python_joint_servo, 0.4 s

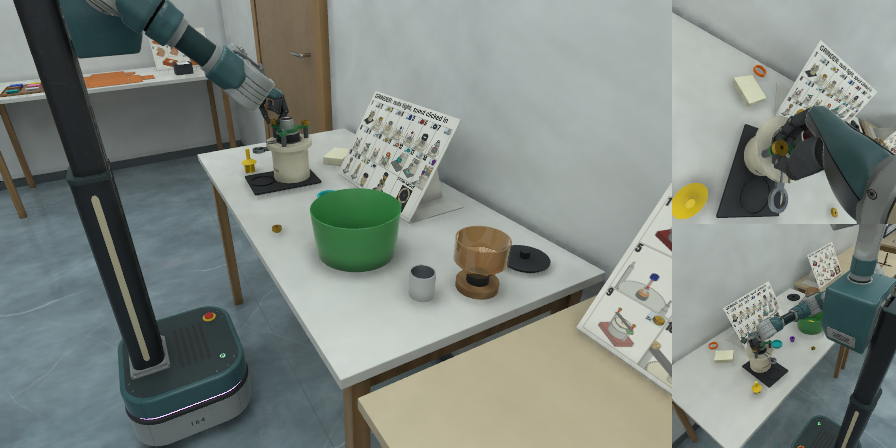R joints 47 7 -82 97 11 -104 97, 456 109 939, 0 -2 -100, 94 -33 0, 17, tips 16 30 124, 24 63 125, 6 62 125, -10 43 56, -22 42 51. Torso joints 845. Base. Camera 29 -1288 1333, 36 80 -48, 90 -43 -4
arm.servo_j([0.819, 0.114, -1.437, 1.697, 0.187, -1.821, 1.699])
arm.gripper.move(0.017)
arm.move_thumb(0.016, 0.030, 0.124)
arm.move_index(0.024, 0.063, 0.125)
arm.move_middle(0.006, 0.062, 0.125)
arm.move_ring(-0.010, 0.043, 0.056)
arm.move_little(-0.022, 0.042, 0.051)
torso.move(0.845)
base.move(0.000, 0.000, 0.000)

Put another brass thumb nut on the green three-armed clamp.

arm.servo_j([0.842, 0.124, -1.431, 1.728, 0.213, -1.812, 1.644])
arm.gripper.move(0.022)
arm.move_thumb(0.016, 0.027, 0.124)
arm.move_index(0.024, 0.066, 0.126)
arm.move_middle(0.007, 0.064, 0.125)
arm.move_ring(-0.010, 0.043, 0.055)
arm.move_little(-0.021, 0.042, 0.051)
